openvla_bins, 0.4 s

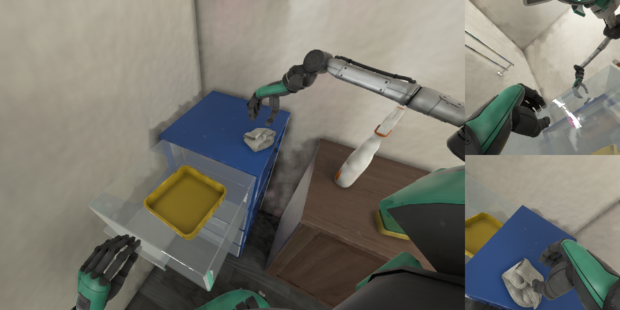R 91 -117 601, -10 73 68, -85 -42 32, 36, tips 15 22 124, 21 73 126, 4 73 125, -13 73 122, -27 75 110. L -228 221 435, 43 -54 72, -10 77 63, 17, tips 15 -37 124, 21 -69 125, 4 -69 125, -12 -69 122, -28 -67 109. Base. Head -25 41. Camera 656, 4 -69 -72

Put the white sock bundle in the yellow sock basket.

127 139 137 126 133 129 97 128 128 128 128 128 128 128 128 128 128 128 128 128 128 128 128 128 128 128 128 128 5 128 128 128 128 128 128 128 128 128 128 128 128 128 128 128 128 128 128 128 128
